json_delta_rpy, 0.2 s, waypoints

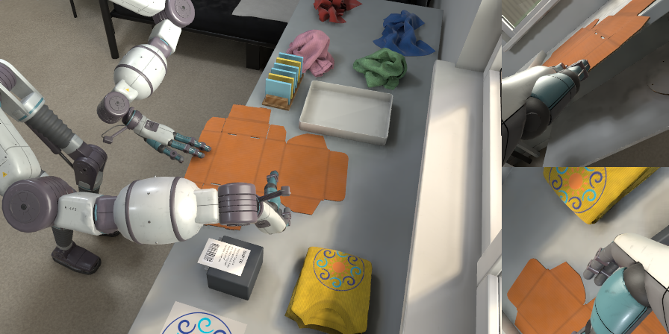R 903 -129 878, -7 94 -33, 36 -28 -89, 90, tips 22 3 153, 30 113 155, 6 113 154. L 491 57 685, 25 11 -96, -96 -10 -26, 36, tips 72 -128 92, 37 -177 119, 6 -190 125. Base. Camera 1067 -850 1830, -21 63 -75, 95 32 0

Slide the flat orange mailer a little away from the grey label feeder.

{"right": {"position": {"x": 7.1, "y": 5.6, "z": -9.4}, "rotation": {"roll": 0.3, "pitch": 3.3, "yaw": -0.6}, "thumb": {"thumb_x": 0.1, "thumb_y": -0.3, "thumb_z": 0.0}, "index": {"index_x": 0.0, "index_y": 0.2, "index_z": 0.0}}, "left": {"position": {"x": -0.1, "y": -7.7, "z": -4.1}, "rotation": {"roll": 0.0, "pitch": 0.0, "yaw": -0.1}, "grip": 0.29, "index": {"index_x": 0.7, "index_y": 1.1, "index_z": 1.2}, "middle": {"middle_x": 0.5, "middle_y": 1.4, "middle_z": 1.2}}, "base": {"forward": 0.1, "left": 0.1, "turn_left": 0.0}}
